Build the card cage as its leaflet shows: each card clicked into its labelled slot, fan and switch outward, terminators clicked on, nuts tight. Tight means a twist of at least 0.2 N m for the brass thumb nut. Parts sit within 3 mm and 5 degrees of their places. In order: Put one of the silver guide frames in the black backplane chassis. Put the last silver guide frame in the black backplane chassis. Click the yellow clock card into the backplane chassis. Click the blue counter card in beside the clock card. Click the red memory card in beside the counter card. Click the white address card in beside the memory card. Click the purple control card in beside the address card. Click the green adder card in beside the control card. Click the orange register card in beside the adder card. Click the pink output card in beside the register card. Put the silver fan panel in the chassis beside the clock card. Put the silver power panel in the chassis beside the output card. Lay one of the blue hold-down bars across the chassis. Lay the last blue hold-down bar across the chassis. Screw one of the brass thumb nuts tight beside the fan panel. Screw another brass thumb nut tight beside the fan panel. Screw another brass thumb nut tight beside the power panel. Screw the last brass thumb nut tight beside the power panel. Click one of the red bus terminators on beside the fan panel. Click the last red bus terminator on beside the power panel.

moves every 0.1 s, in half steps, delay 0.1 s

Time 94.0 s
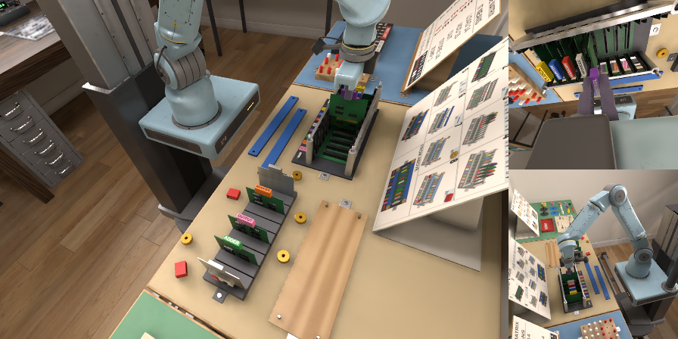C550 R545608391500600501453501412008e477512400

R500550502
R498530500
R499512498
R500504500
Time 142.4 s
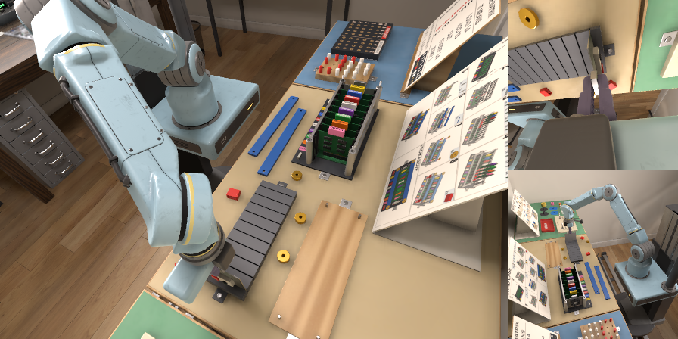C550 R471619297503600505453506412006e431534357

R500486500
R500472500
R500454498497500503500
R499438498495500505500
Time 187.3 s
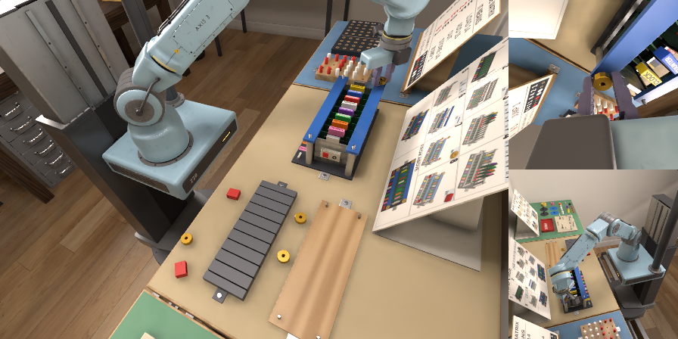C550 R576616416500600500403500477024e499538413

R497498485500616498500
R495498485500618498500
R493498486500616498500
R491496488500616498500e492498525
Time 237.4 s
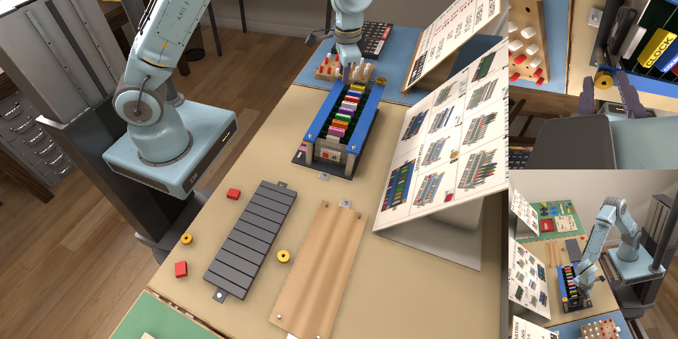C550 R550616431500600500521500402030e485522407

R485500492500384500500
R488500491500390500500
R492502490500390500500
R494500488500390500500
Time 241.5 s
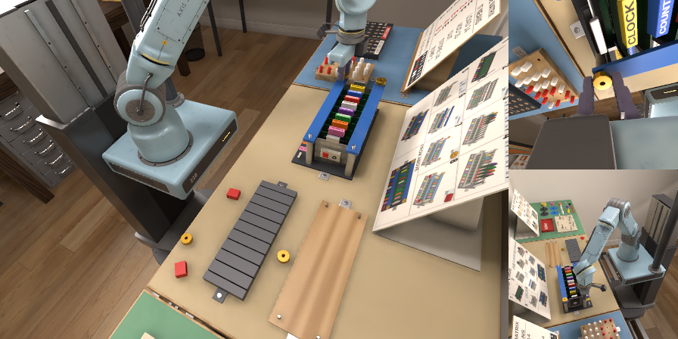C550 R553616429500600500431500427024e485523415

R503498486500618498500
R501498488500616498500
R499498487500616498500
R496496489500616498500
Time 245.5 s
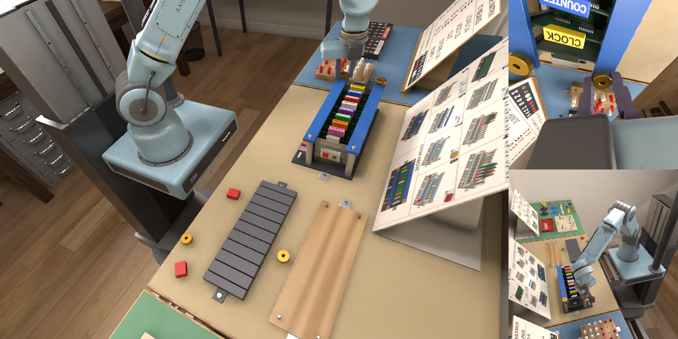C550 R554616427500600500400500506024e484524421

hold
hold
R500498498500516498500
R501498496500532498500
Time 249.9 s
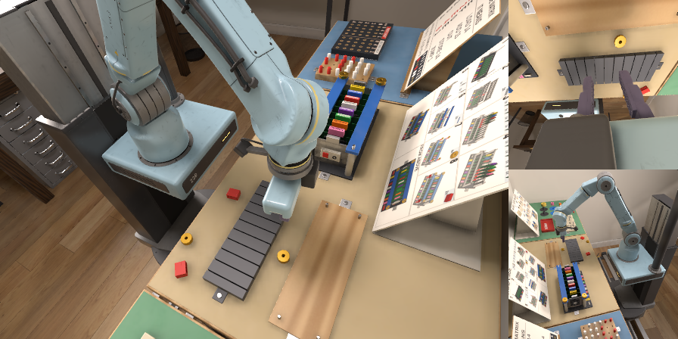C550 R505610320500600501469501405034e457511365

R485546468498484500500
R494566488
R499576498
R500574500500500500500
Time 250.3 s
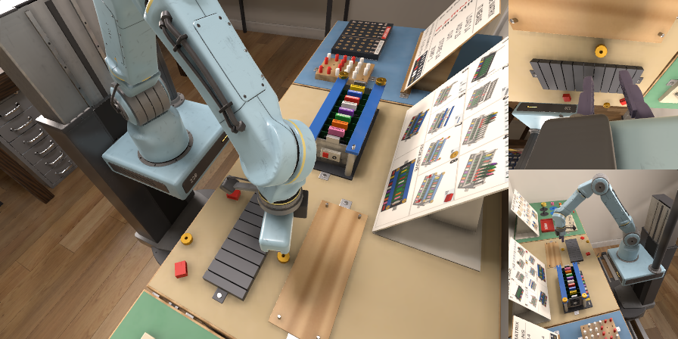C550 R501619312500600501481501402034e458515357

R500558500
R500538500
R500518500
hold
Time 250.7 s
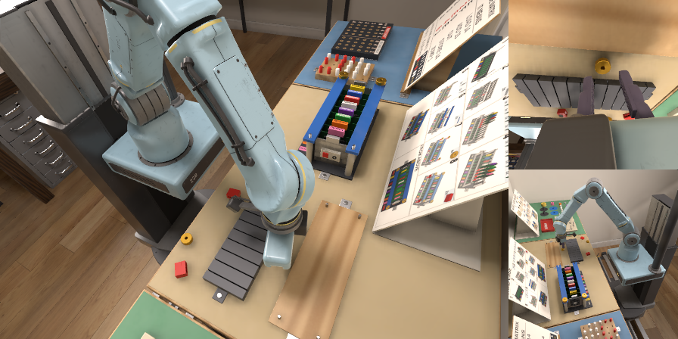C550 R501632312500600501482501402034e463521351

hold
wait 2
R500508502
R500516502
R500526500
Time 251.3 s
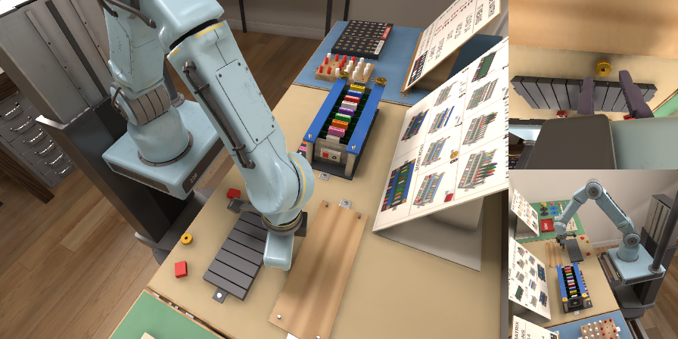C550 R501634312500600501482501402034e464522350

R500530500502500500500
R500524498
R499516496
R499508496
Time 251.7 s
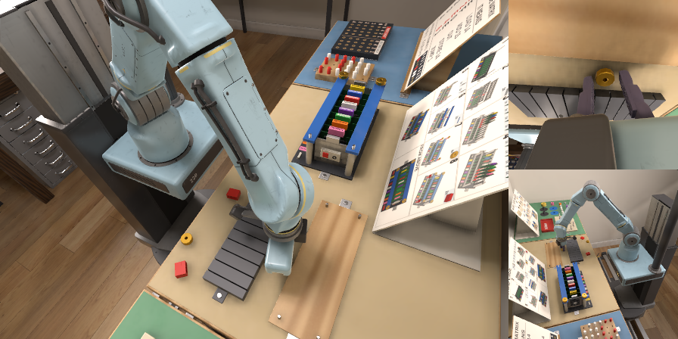C550 R501639312500600502482502402034e466525348

hold
hold
hold
R500500500500500500466
hold
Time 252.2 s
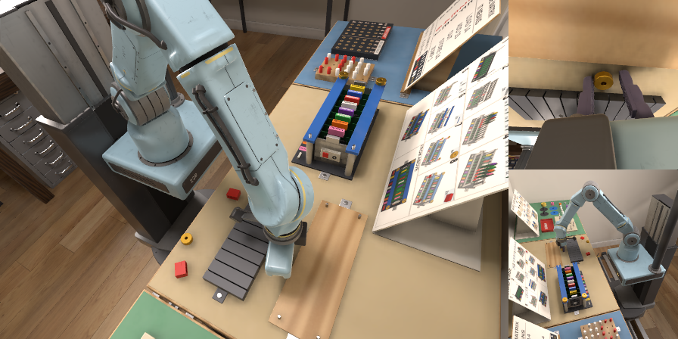C550 R501640311500600501482501402034e466525347

hold
hold
hold
hold
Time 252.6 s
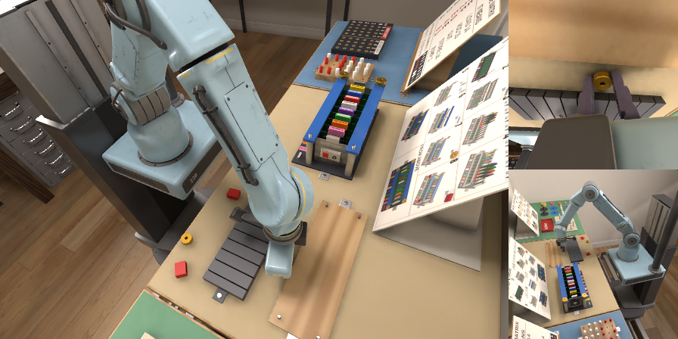C550 R501640312500600501482501402024e466525347

R500492500
R500480500
R502468500500498500500
R505460505500492500500
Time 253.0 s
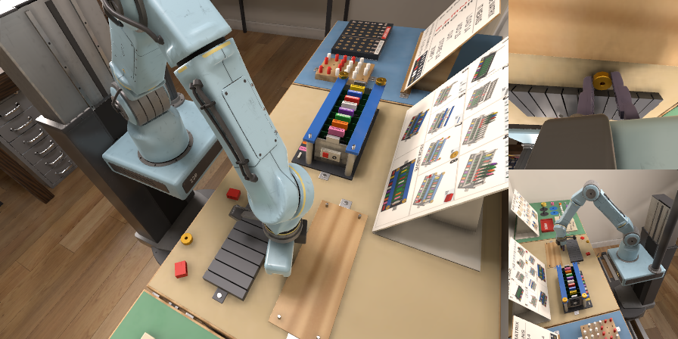C550 R501637312500600501482501402024e465524348

R513462515500476500500
R525468526500454500500
R536470539500436500500
R545464552500420500500
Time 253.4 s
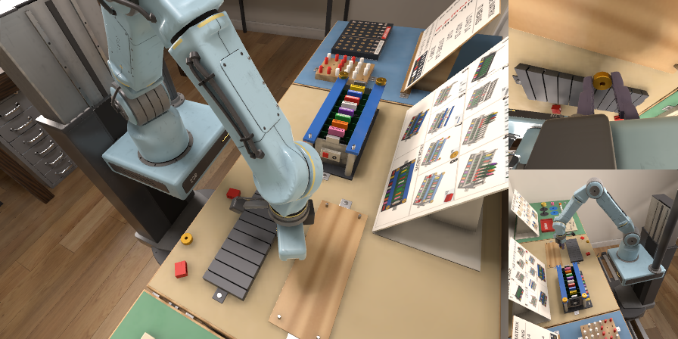C550 R506629317500600501514501401024e462520353

R552460559500408500500
R552462559500406500500
R552458559500402498500
R550460559500406498500
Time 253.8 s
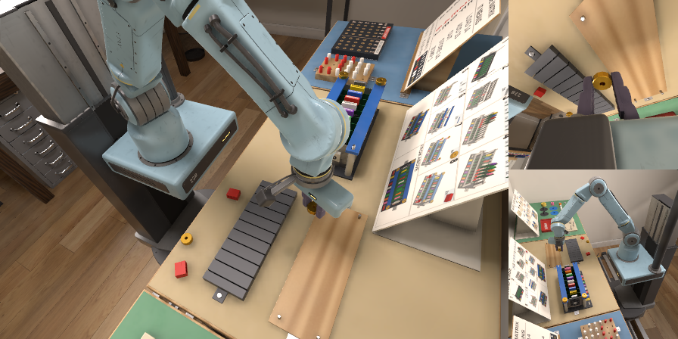C550 R516621328499600500570501428024e462517356

R552460559500406500500
R552460559500406500500
R552464559500404500500
R552476559502404500500
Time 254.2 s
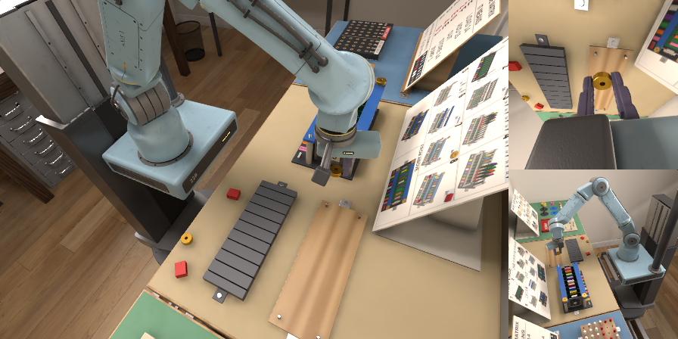C550 R527612341499600500600501493024e462516358

R550488557502408500500
R547496554500412500500
R539498544500428500500
R524500528500454500500
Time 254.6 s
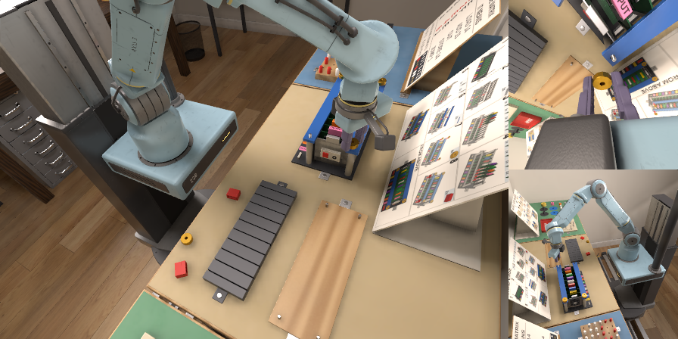C550 R538609353499600500582501557024e466519358

R513500515500474500500
hold
R502500500
hold
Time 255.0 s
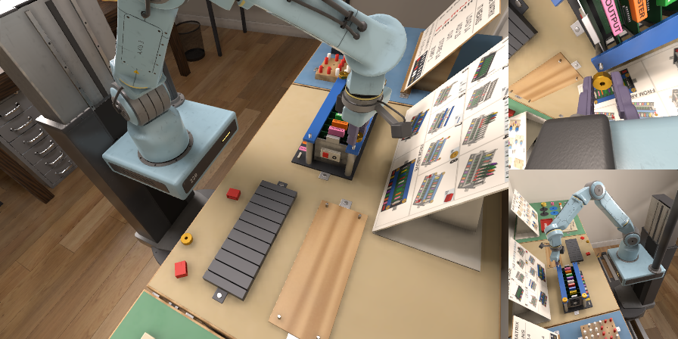C550 R540609356499600499572501570024e469521358

hold
hold
R500508500500494500500
R500516502500486500500
R500522502500486500500
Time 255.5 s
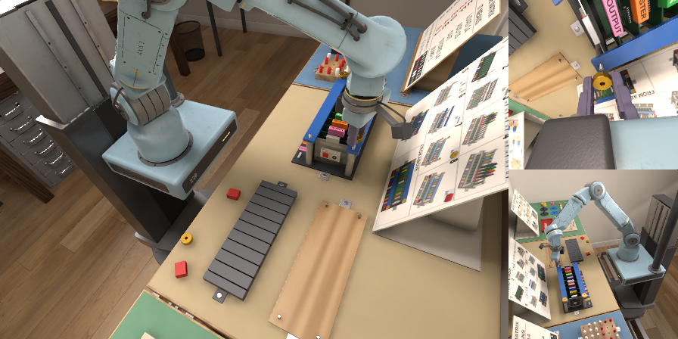C550 R540611356499600499568501573024e470522357

R500524502500490500500
R502522500500494500500
R502518500
R500510500
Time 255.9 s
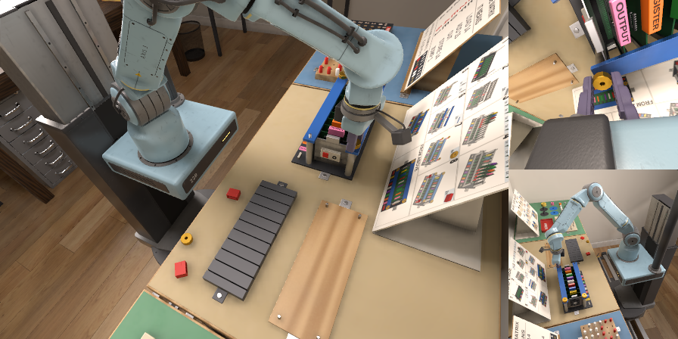C550 R541615356499600499564501577024e471523356

hold
hold
R498506501500526500500
R497504503500554500500
R495504505500582500500
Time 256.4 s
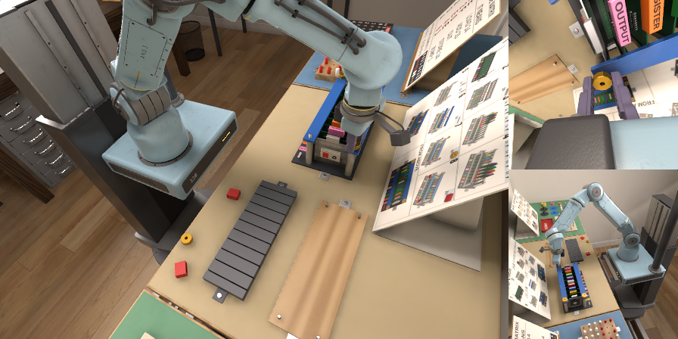C550 R540615357499600499570501572024e471523356

R496504507500602500500
R498504510500608500500
R500504510500610500500
R502504509500610500500
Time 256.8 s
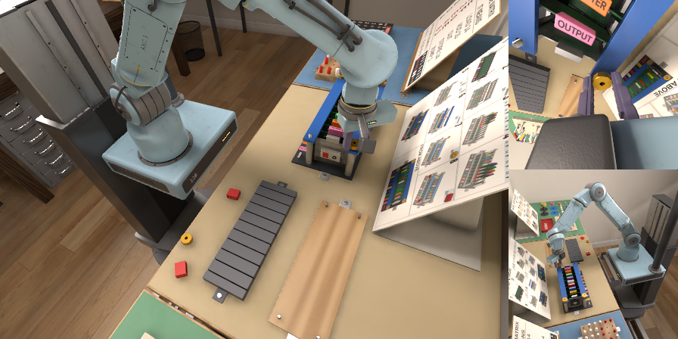C550 R540616359499600500600501509024e472520363

R504504507500612500500
R507504506500612500500
R507504504500610500500
R510502502500612500500
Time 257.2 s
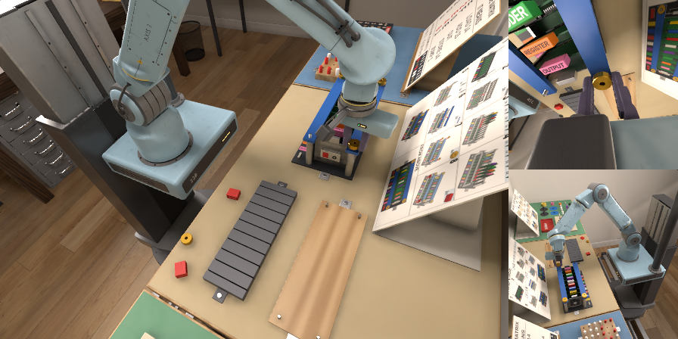C550 R540616361499600501574501433024e474519370

R510502500500612500500
R511502498500612500500
R510502494500614498500
R510502492500612498500
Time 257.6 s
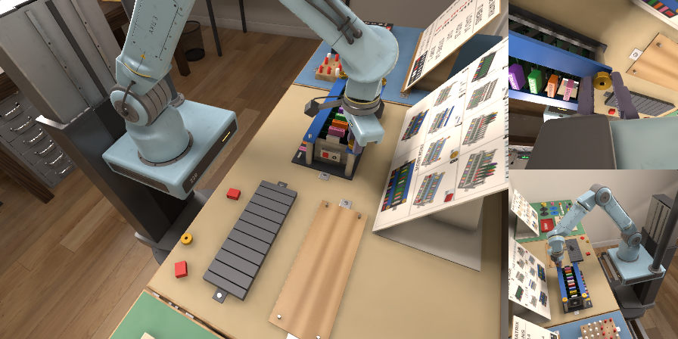C550 R543616362500600501490501401024e478519379

R509502490502612500500
R507502487502610500500
R505502487500614498500
R504502484500614498500
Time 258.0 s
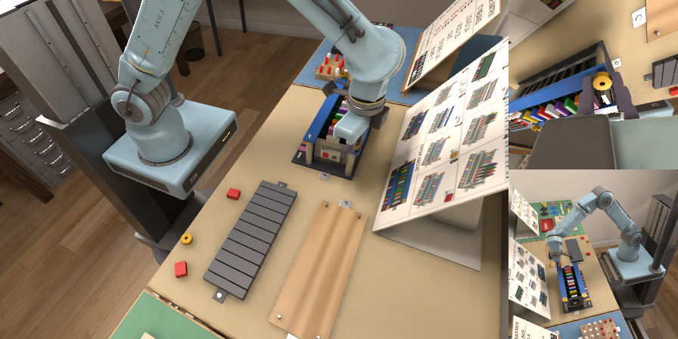C550 R545616361501600501427501432024e481520384

R500502484500610498500
R498502483500612498500
R495500485500612498500
R493500484500614498500
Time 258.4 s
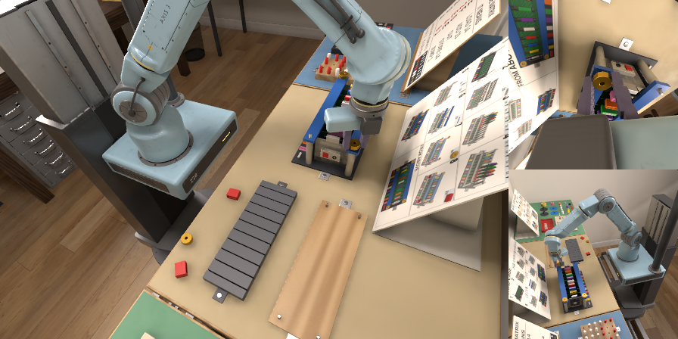C550 R546616359501600500402501520024e485522393

R491500486499610498500
R489500487499612498500
R488500489499614498500
R486500491498612500500
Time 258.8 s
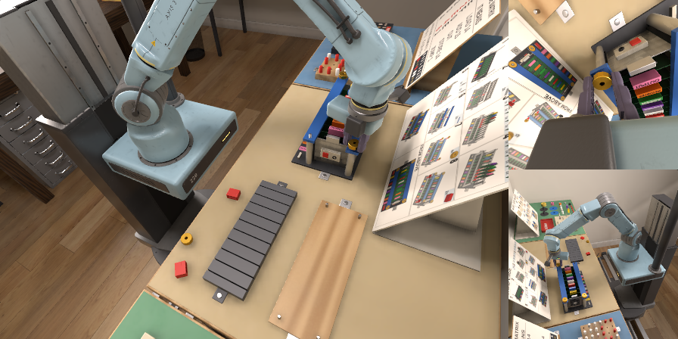C550 R544616357501600500440501580024e487523398

R487500493498610500500
R487498495498612500500
R486498497498606500500
R490498498499590498500
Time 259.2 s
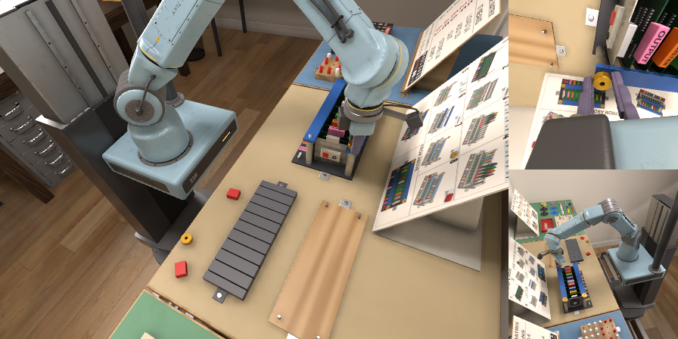C550 R542616356499600499520501598024e491527407

R492498498498568500500
R495498497498538500500
hold
hold
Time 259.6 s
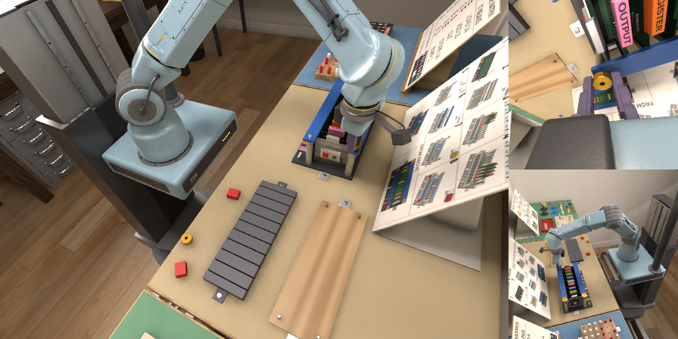C550 R541616357499600500565501576024e493531414

R497498493498502500510
R496498493498498500507
R498498491498474500500
R505500495500444500500
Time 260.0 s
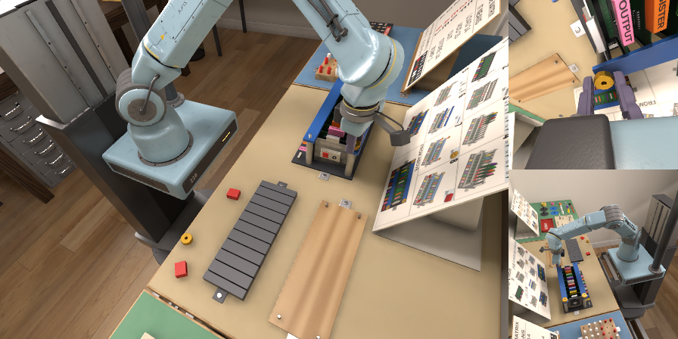C550 R540616356499600499563501578031e492530412

R511500496500416502500
R513500497500396502500
R515500499500386502500
R516500502500382500500
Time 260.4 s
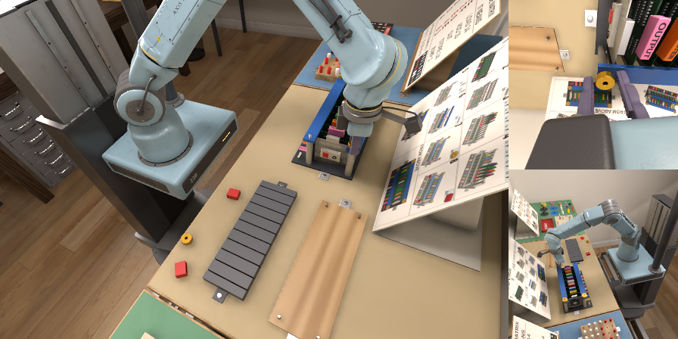C550 R543616355500600498499502600031e489526404

R515500506502386500500
R512500509501382502500
R510502511500382502500
R507500514500382502500
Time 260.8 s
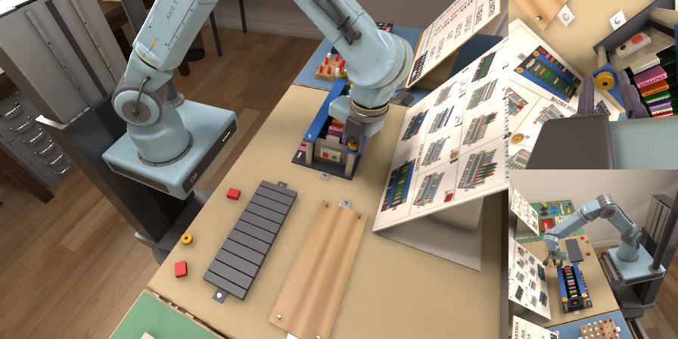C550 R545616356501600499430501571031e487524397

R505500514500384502500
R501500515500384500500
R497500514500384500500
R495500513500386502500
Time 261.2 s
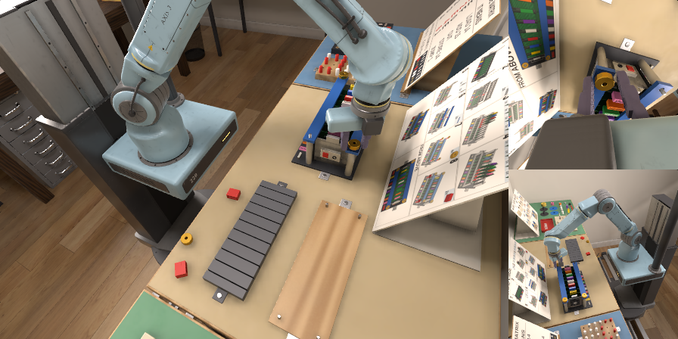C550 R546616359501600500401501488031e484521389

R492502515500382502500
R489500512500384502500
R486500507500382500500
R486502505500384500500
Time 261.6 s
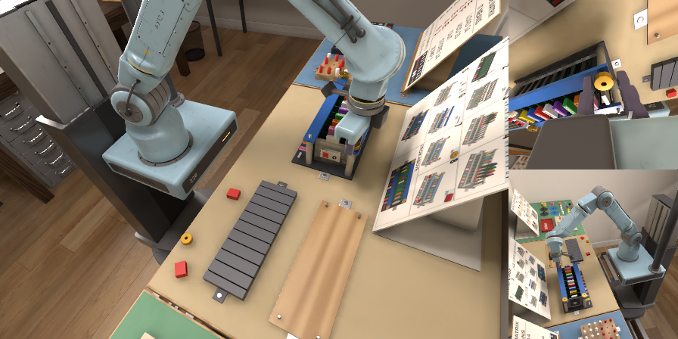C550 R545616362500600500446501416031e480520383

R485500501500388500500
R486500499500388500500
R487500495498390500500
R487500493498390500500
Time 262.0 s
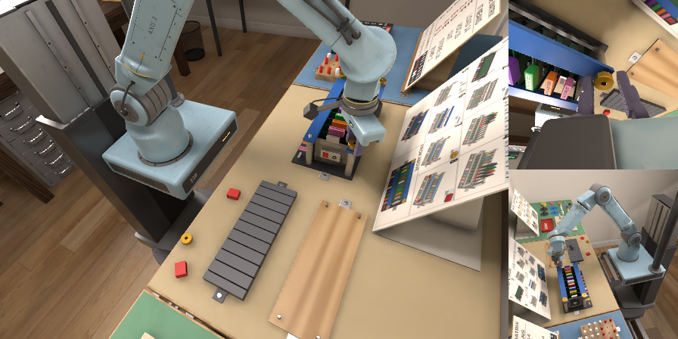C550 R541616362500600501530501405031e476518375

R490500491500388500500
R491500488500390500500
R495500486500390500500
R497500487500394500500
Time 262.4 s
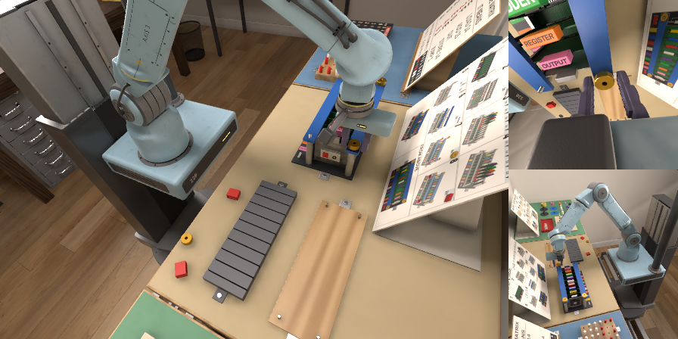C550 R539616360500600500595500468031e472519365

R501502486500392500500
R503500486500394500500
R505500489500402500500
R506500491500418500500
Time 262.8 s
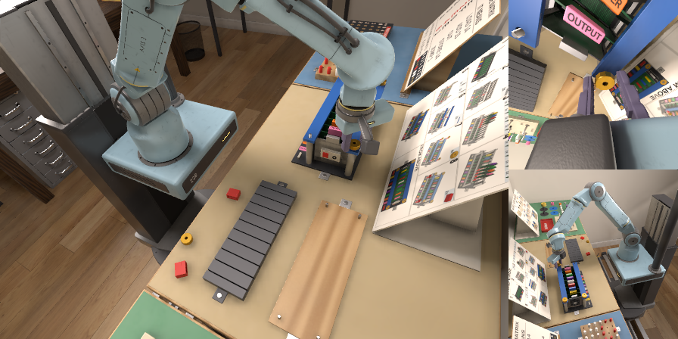C550 R539616357500600500592500539031e471521359

R506500493500442500500
R503502497500470500500
hold
hold
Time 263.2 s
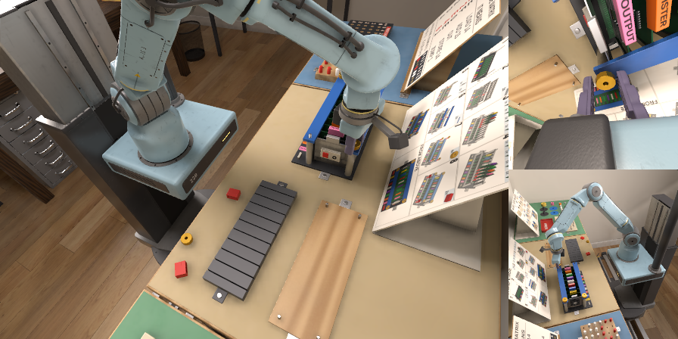C550 R540616356500600500565500576031e470523355

hold
R501500502500502500469
R503500505500506500500
R501500504500528500500
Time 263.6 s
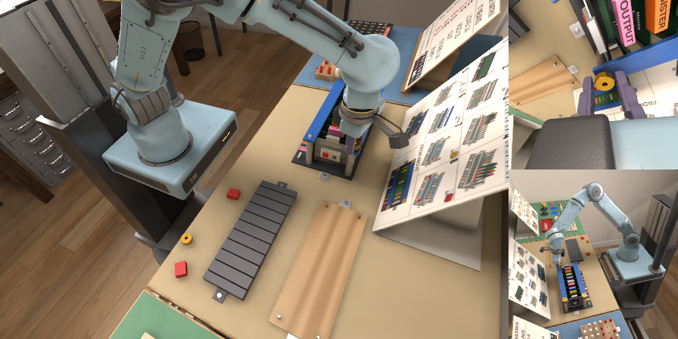C550 R540616356500600500566500575026e471523355

R497500503500554500500
R494500507500580500500
R496500509500598500500
R498498510500606500500
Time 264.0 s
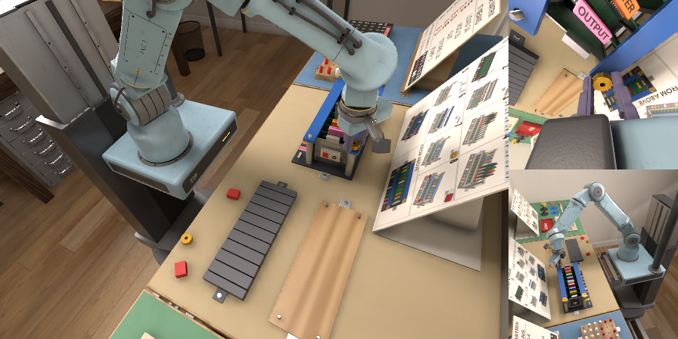C550 R540616358500600500593500537024e471522359

R500498510500608500500
R502498511500608500500
R504498509500608500500
R506498508500612500500
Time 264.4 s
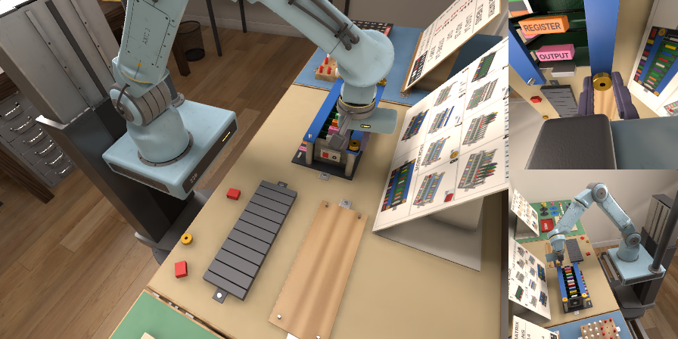C550 R540616360500600500590500457024e473519367

R507498506500610500500
R509498504500610498500
R510498502500612498500
R510498500500614500500
